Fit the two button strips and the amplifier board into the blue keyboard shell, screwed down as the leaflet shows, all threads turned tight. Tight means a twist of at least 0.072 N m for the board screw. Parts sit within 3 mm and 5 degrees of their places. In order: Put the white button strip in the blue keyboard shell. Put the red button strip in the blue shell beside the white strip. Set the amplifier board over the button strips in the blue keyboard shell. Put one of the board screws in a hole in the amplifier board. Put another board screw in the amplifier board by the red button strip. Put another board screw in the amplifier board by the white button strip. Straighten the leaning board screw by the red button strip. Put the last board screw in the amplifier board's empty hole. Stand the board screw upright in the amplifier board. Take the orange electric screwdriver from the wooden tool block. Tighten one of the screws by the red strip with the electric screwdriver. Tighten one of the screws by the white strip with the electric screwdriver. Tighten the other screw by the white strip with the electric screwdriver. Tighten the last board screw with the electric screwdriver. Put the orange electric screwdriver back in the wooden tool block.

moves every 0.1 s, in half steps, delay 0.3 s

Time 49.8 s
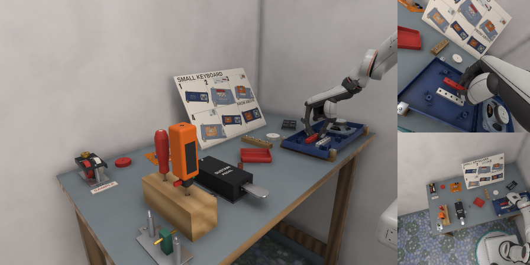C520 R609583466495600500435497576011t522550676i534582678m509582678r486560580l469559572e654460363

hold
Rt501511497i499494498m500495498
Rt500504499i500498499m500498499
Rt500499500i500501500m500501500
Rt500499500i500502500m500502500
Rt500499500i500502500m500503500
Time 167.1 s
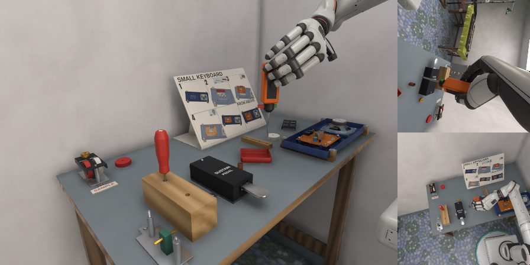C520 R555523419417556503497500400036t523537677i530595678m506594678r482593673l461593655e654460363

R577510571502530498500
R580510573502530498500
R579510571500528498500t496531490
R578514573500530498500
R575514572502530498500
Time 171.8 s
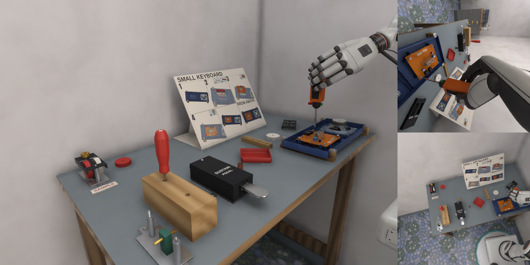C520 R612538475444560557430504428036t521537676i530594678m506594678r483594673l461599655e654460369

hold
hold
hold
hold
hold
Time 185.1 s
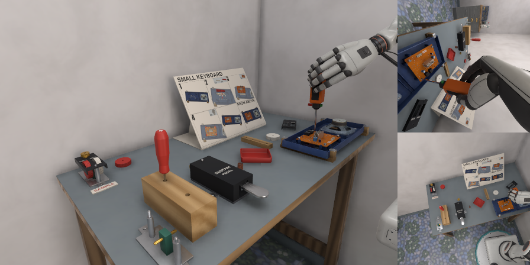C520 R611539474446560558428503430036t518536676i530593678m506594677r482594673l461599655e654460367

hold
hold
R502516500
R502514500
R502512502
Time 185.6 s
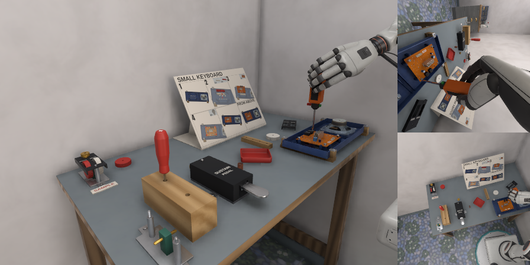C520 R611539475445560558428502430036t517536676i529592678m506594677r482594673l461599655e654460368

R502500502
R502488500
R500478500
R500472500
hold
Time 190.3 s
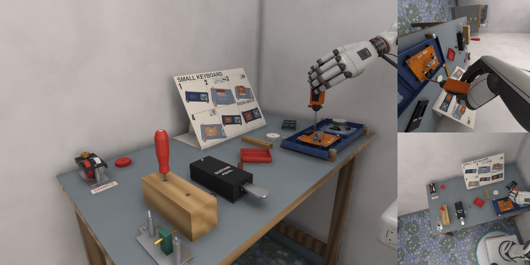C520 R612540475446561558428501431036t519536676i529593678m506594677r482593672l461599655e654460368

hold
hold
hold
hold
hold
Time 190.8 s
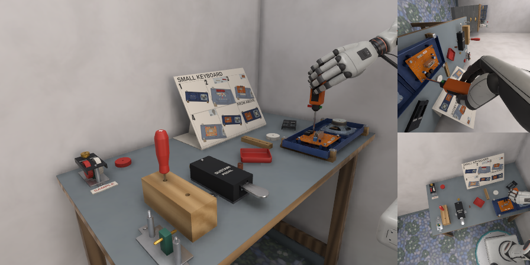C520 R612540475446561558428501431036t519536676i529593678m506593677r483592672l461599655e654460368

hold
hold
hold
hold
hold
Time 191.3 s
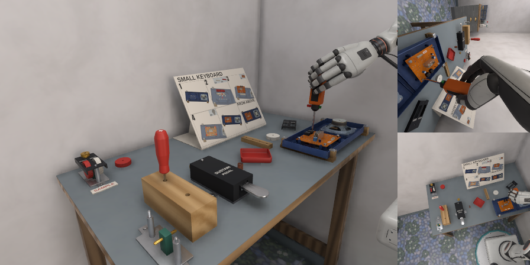C520 R612540475446561558428501431036t519536676i529593678m506593677r483592672l461599655e654460368

hold
hold
hold
hold
hold
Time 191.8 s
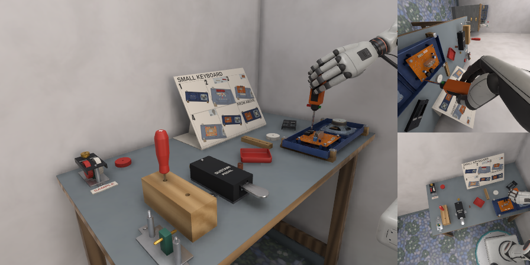C520 R612540475446560558428502431036t518536676i529593678m506594677r483593672l461599655e654460368

hold
hold
hold
hold
hold
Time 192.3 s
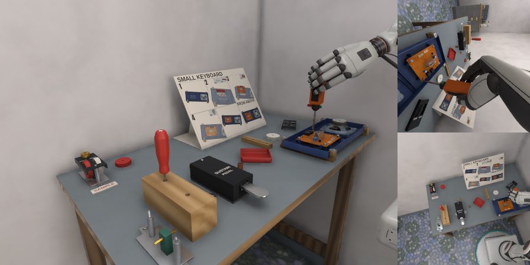C520 R612541475446561559428502431036t517536676i530592678m506594677r482594672l461599655e654460368

R500510500
hold
hold
hold
hold
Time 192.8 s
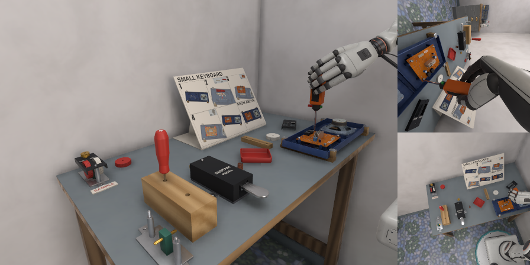C520 R612541475446561558428503431036t517536676i530592678m506594677r482594673l461599655e654460368

hold
hold
R502498500
R502488500
R500480502
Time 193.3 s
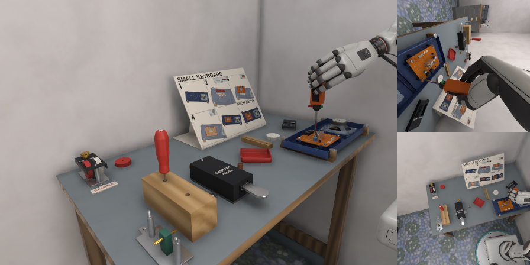C520 R612541475446561558428502431036t517536676i530593678m506594677r482594673l461599655e654460368

R500476500
hold
R500494498
hold
hold
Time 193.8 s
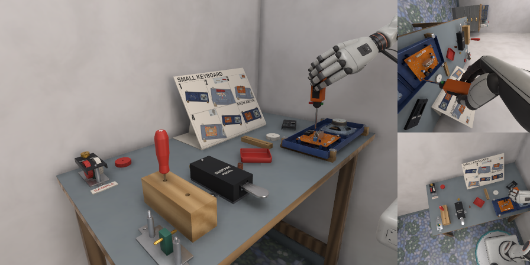C520 R612537475447562558428503431036t518536676i530593678m506594677r483594673l461599655e654460367

hold
R502500498500502500500
R501500496498504500500
R499500496
hold
R500504498
R502508498
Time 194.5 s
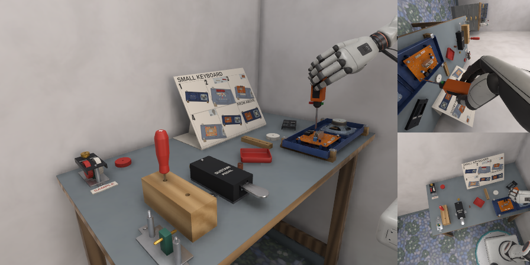C520 R612537475448562558426502432036t518536676i530593678m506594677r483594673l461599655e654460366

R502510498
R502510500
R500510500
R500510498
hold
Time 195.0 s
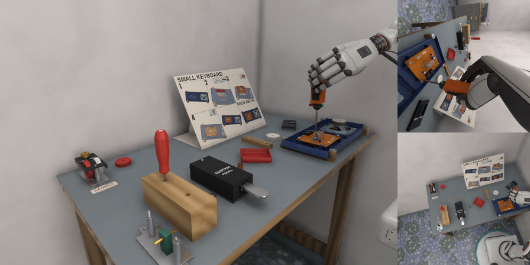C520 R612540474448562558427502432036t518536676i530593678m506594677r483594673l461599655e654460367

R502506498
hold
hold
hold
hold
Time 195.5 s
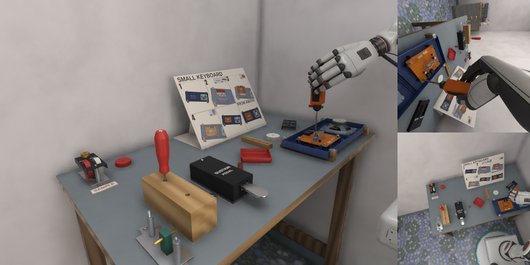C520 R612541474448562558426502432036t518536676i530593678m506594677r483594673l461599655e654460367

hold
hold
hold
hold
hold
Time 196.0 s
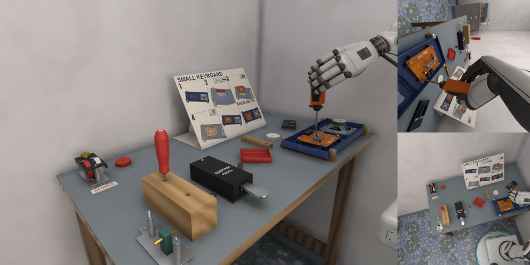C520 R612540474448562558426502432036t518536676i530593678m506594677r483594673l461599655e654460367

hold
R500508500
hold
R502510500
hold
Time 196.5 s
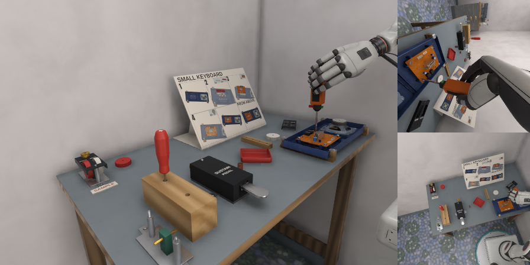C520 R612541474447562558426501432036t518536676i530593678m506594677r483594673l461599655e654460367

hold
hold
hold
hold
hold
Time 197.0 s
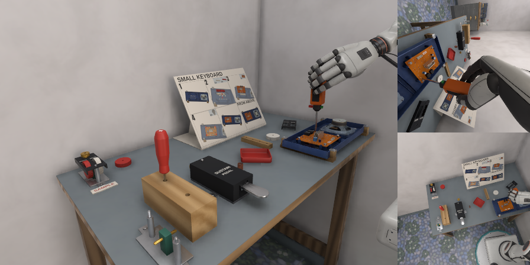C520 R612541474447562558426501432036t518536676i530593678m506594677r483594673l461599655e654460367

hold
R502512502
hold
R502512500
hold
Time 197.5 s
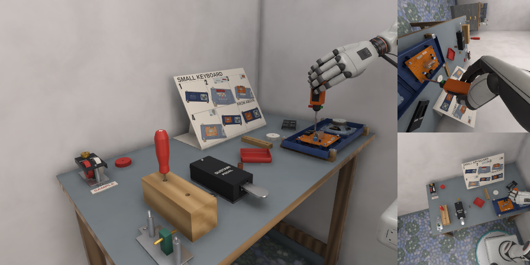C520 R612541474447562558426500432036t518536676i530593678m506594677r483593673l461599655e654460367

hold
hold
hold
hold
hold
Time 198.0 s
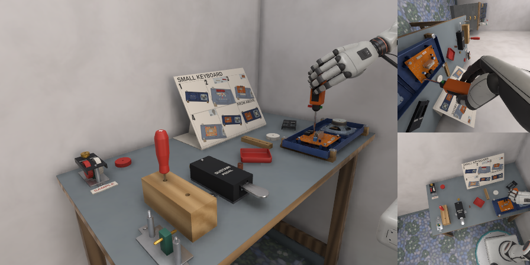C520 R612540474447562558426500432036t518536676i529593678m506594677r483593672l461599655e654460367

hold
hold
hold
hold
hold
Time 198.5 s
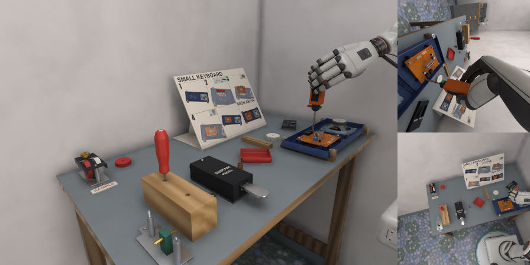C520 R612540474447561558426500432036t518536676i529593678m506594677r483593672l461599655e654460367

R502512500499500496500
hold
hold
hold
hold
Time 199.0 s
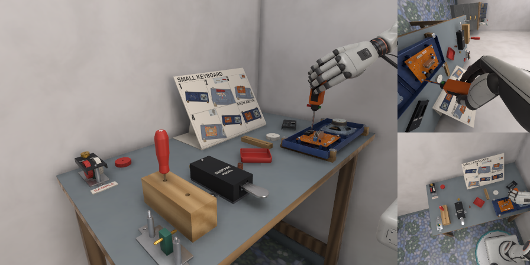C520 R612541474447561559426501432036t518536676i529593678m506594677r483593672l461599655e654460367

hold
hold
hold
hold
hold
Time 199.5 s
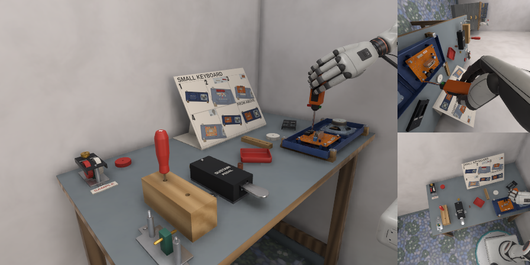C520 R612541475447561559426501432036t517536676i530592678m506594677r483594672l461599655e654460367

hold
hold
hold
hold
hold
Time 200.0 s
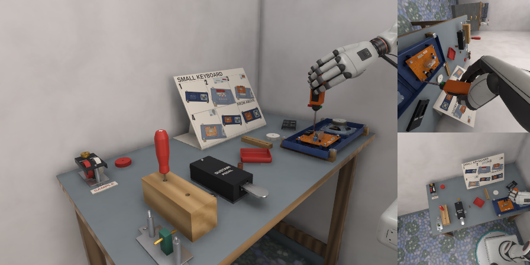C520 R612541474447561559426502432036t516536676i530592678m506594677r482595673l461599655e654460367

R500500498
R500488498
R500480500
R500476500
R502484500
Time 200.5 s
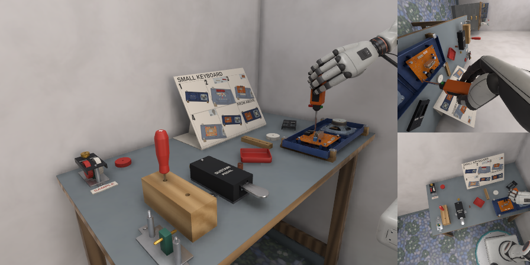C520 R612540474448562558426502432036t518536676i530592678m506594677r483594673l461599655e654460367

hold
hold
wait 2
R498500500500500498500
R496502501498502498500
R496504501
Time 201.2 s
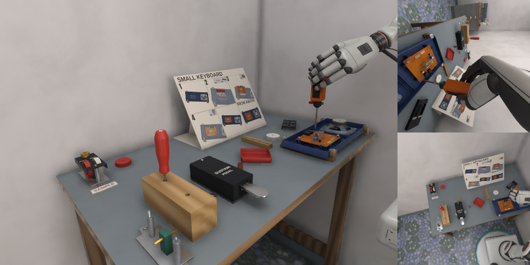C520 R612537474448562558426502432036t518536676i530592678m506594677r483594673l461599655e654460366

R500508500
R502510498
R502510498
R500510500
R500510500
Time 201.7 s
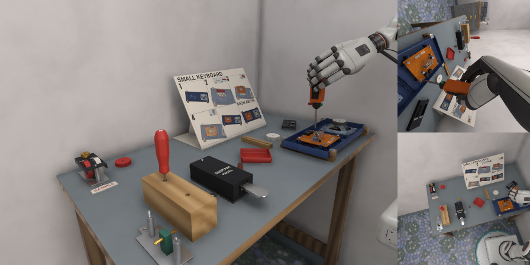C520 R612539475449563558426501433036t518536676i530592678m506594677r483594673l461599655e654460367

R502508498
R502506498500500498500
hold
hold
hold
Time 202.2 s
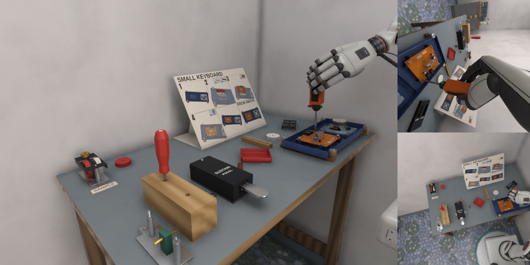C520 R612541475449563558426501433036t517536676i530592678m506594677r483594673l461599655e654460367

hold
hold
hold
hold
hold
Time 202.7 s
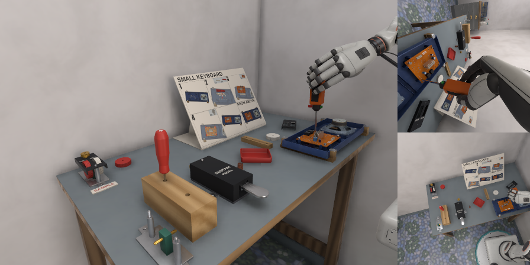C520 R611541475449563558426501433036t517536676i530592678m506594677r483594673l461599655e654460367

hold
hold
R502496500
R502486500
R500480502
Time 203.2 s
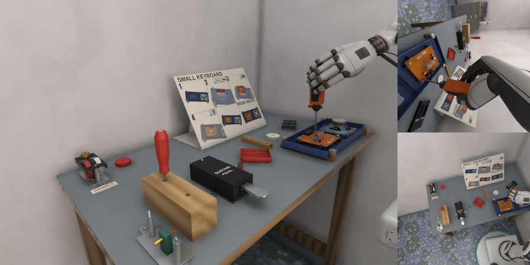C520 R611541475449563558426501433036t517536676i530593678m506594677r483594673l461599655e654460367

R500478500
R502486498
R502494498
hold
hold
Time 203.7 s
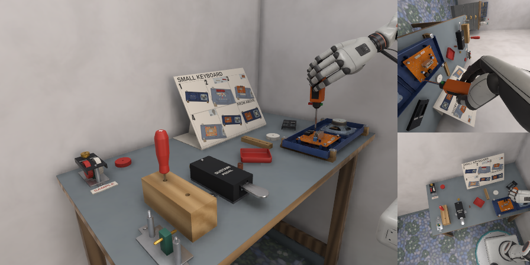C520 R612537475449564558426502433036t518536676i530592678m506594677r483594673l461599655e654460366

hold
R502498500503500504500
R502500500503500508500
R502502498503500506500
R500502498
R500504498
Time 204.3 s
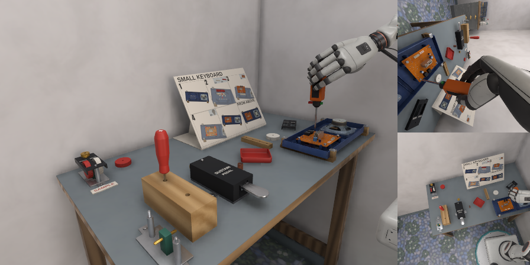C520 R612537475447561559426500433036t518536676i530592678m506594677r483594673l461599655e654460366

R502510498
R502512498
R500510500
R500510500
R502512498
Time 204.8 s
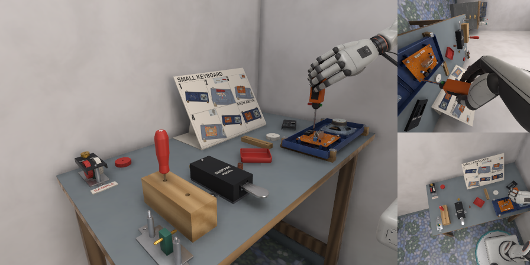C520 R612539475447561559426500433036t518536676i530592678m506594677r483594673l461599655e654460367

R502514498500500500500
hold
hold
hold
hold
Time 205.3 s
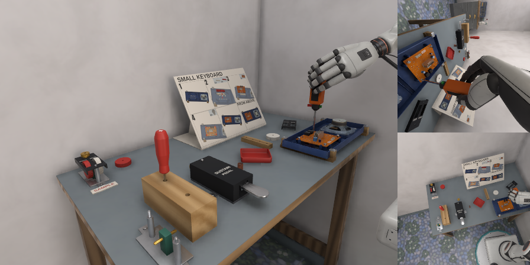C520 R612540475446560559426500433036t517536676i530592678m506594677r483594673l461599655e654460367

hold
hold
hold
hold
hold
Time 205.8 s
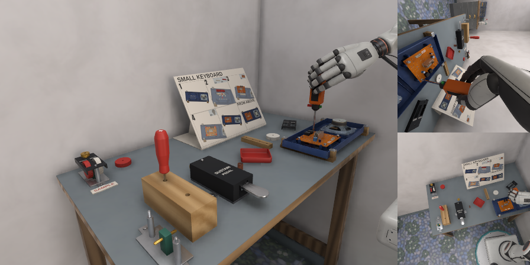C520 R612540475446560559426500433036t517536676i530592678m506594677r483594673l461599655e654460367

hold
hold
hold
hold
hold
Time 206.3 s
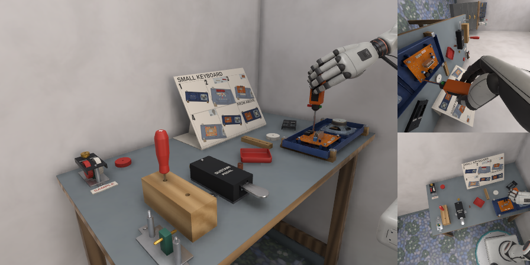C520 R612541475446560559426500432036t516535676i530592677m506594677r483594673l461599655e654460368

hold
hold
hold
hold
hold
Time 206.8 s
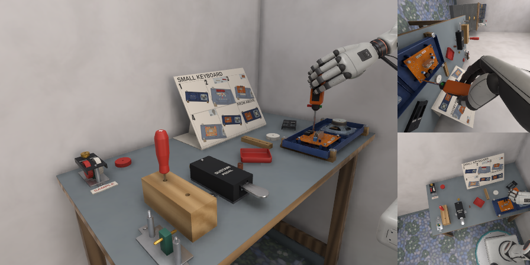C520 R612541474445560558427499432036t514533677i530589676m506592676r483593672l461599655e654460368

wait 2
R502502502500500498500
R504496501500494498500
R506496501502484498500
R507496503502476498500
R507496505500472500500
R505496505500474500500
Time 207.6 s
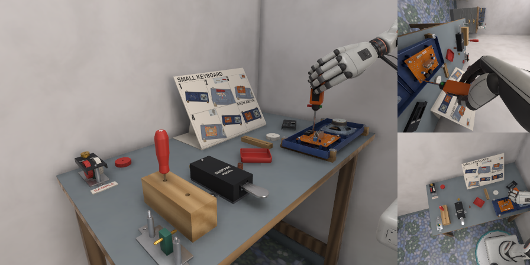C520 R612540474441560554432500426036t516534677i530590677m506593677r483593672l461599655e655461372

R503496504500482500500
R500492500
R498486498
R501482496
R510478486502504500500
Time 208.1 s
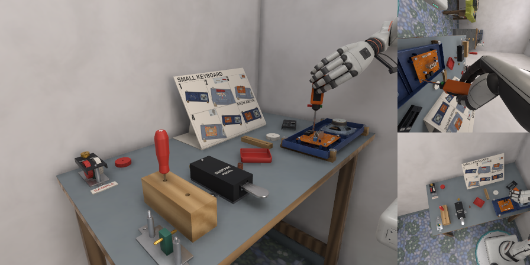C520 R613540475432561542447500415036t517535677i530591677m506593677r483593673l461599655e656462383

R519476475502510500500
R532476455500518500500
R544480443500524500500
R546486439500526500500
R540496444498524500500
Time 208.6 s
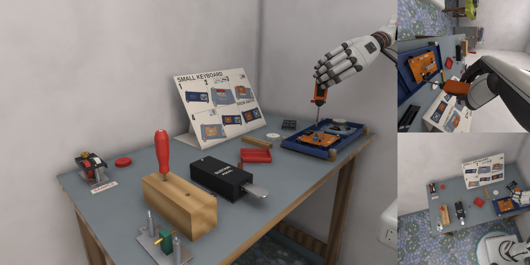C520 R617535470436561547441500419036t517535677i530591677m506593677r483593673l461599655e655461372

R530502459498516500500
R520504473500510500500
R510506488500506498500
R503508495498502498500
R500510500
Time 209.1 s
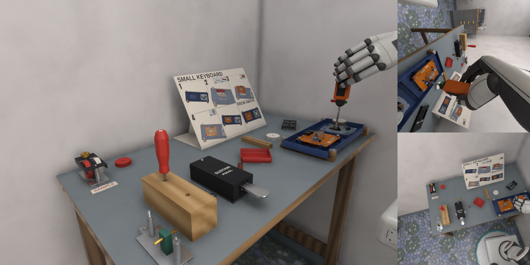C520 R627534458446560559427500432036t517535677i530591677m506593677r483593673l461599655e649461353

R500508500
R500504500
hold
hold
hold
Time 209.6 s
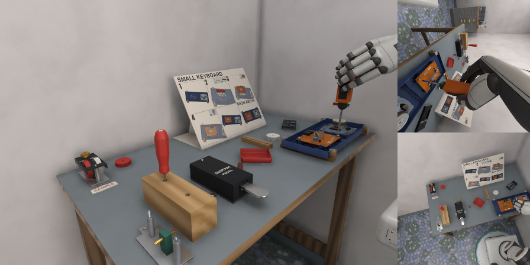C520 R627536457447561559426500433036t517535677i530591677m506593677r483593673l461599655e649461353

R498498500500502500500
R498498498498506498500
R498498498
R498500498
R500506500500502500500
R500512500
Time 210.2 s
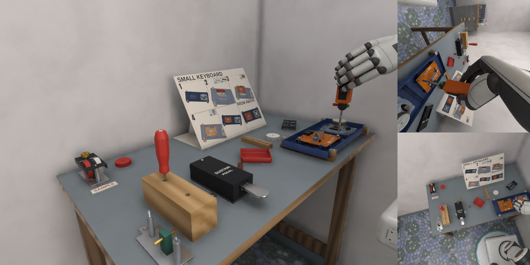C520 R627536457449562559424500435036t517535677i530591677m506593677r483593673l461599655e649461352

R500512500
R502512500
R502512498
R500512498
R500512500
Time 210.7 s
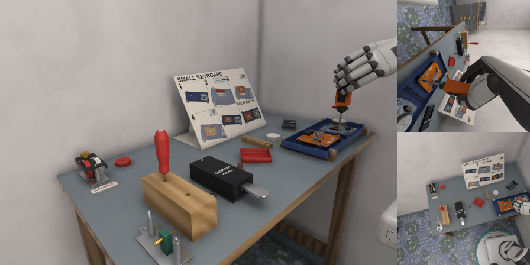C520 R627539458449562560424500435036t517535677i530591677m506593677r483594673l461599655e649461353

hold
hold
hold
R500512500
hold
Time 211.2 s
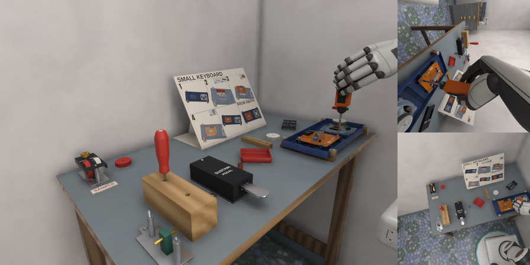C520 R627540457449561560424499436036t516535676i530591677m506593677r482594673l461599655e649461353

hold
hold
hold
hold
hold
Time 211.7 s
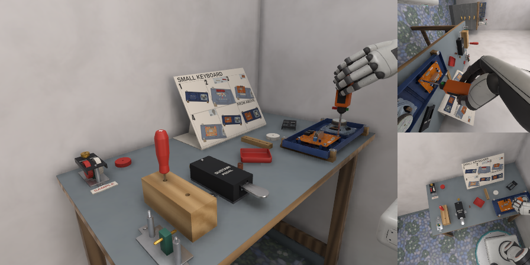C520 R627540457449561560424499435036t515535676i530591677m506593677r482594673l461599655e649461353

hold
hold
R500510500
hold
hold
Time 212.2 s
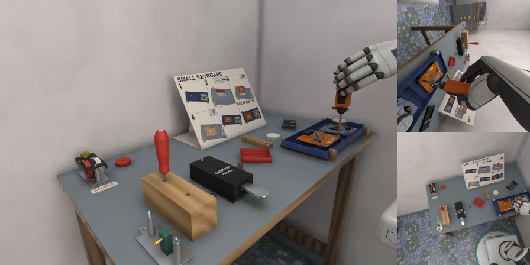C520 R627540457449561560424499435036t516535676i530591677m506593677r482594673l461599655e649461353

hold
hold
R500510500
hold
hold
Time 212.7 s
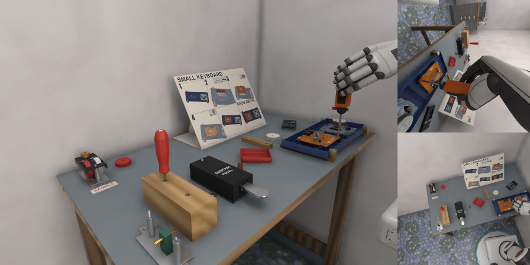C520 R627540457449561560424500435036t516535676i530591677m506593677r482594673l461599655e649461353

hold
hold
hold
hold
hold
